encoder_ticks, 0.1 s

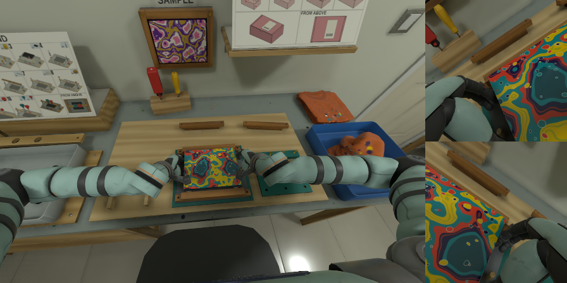R joints 45 59 -68 135 44 -89 123, 379 -132 55, 0 23 -97, 100 -5 -1, 59, tips 12 4 105, 17 75 105, 4 76 105. L joints 52 49 -75 132 47 -98 134, 376 80 56, 1 -24 -97, -100 -7 1, 61, tips 13 -3 105, 18 -76 105, 3 -76 105. Torso joints 262. Base. Camera 124 -7 579, 58 -6 -81, -8 -100 1
2555,2716,1271,3583,2546,1040,3452,59,12,4,105,17,75,105,4,76,105,2645,2607,1191,3555,2578,935,3576,61,13,-3,105,18,-76,105,3,-76,105,262,0,0,2048

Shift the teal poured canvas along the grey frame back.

2557,2688,1255,3565,2542,999,3452,60,13,4,105,18,75,105,4,76,105,2653,2585,1170,3534,2587,900,3584,61,15,-3,105,18,-77,105,3,-77,105,263,0,0,2048
